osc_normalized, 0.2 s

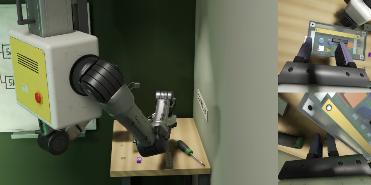R 512 42 37, 0 0 -100, -28 96 0, 15. L 465 174 106, 57 -41 -71, -59 -81 0, 57. Base. Camera -624 -1296 884, 56 75 -34, 80 -61 -2

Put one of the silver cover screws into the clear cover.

[0.000, 0.000, -0.077, 0.000, 0.000, 0.000, 0.69, 0.000, 0.000, 0.000, 0.000, 0.000, 0.000, -0.22, 0.000, 0.000, 0.000]
